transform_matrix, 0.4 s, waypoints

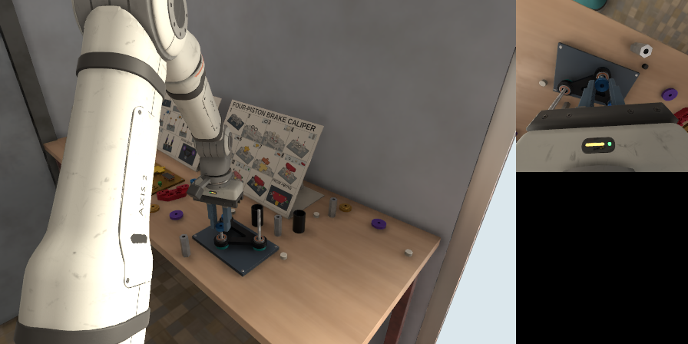R 490 270 78, 0 0 -100, -34 94 0, 24. Base. Camera 46 -217 571, 68 56 -47, 63 -78 -1
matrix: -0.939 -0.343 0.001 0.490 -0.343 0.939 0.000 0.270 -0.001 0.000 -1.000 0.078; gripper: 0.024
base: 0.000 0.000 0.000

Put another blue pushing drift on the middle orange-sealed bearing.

matrix: -0.939 -0.345 0.002 0.491 -0.345 0.939 0.001 0.270 -0.002 0.000 -1.000 0.071; gripper: 0.000
base: 0.000 0.000 0.001
